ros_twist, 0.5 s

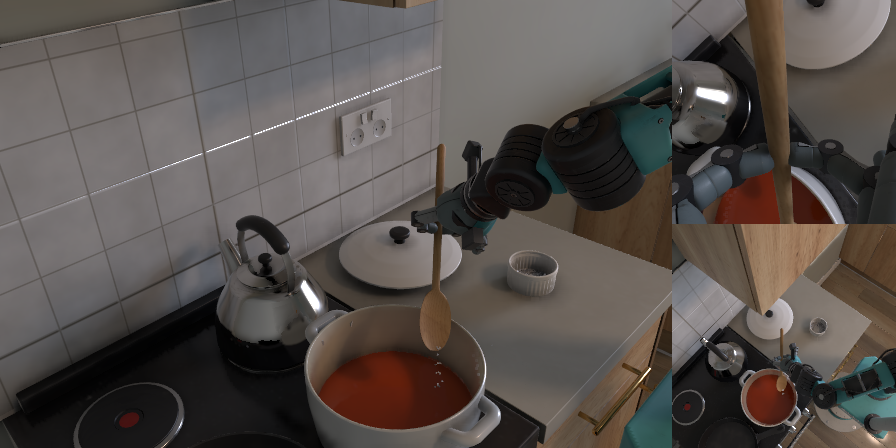R 427 240 237, 67 -19 -72, -53 -80 -29, 5, tips 0 -12 107, 19 73 119, 0 7 109, -19 65 122. Camera -37 840 693, 65 -57 -50, -68 -73 -5

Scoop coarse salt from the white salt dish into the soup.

twist: {linear: {x: -0.039, y: 0.015, z: 0.042}, angular: {x: -0.13, y: -0.30, z: -0.05}}
gripper: {position: 0.000}
thumb: {thumb_x: 0.000, thumb_y: 0.000, thumb_z: 0.000}
index: {index_x: 0.000, index_y: 0.000, index_z: 0.000}
middle: {middle_x: 0.000, middle_y: 0.000, middle_z: 0.000}
ring: {ring_x: 0.000, ring_y: 0.000, ring_z: 0.000}
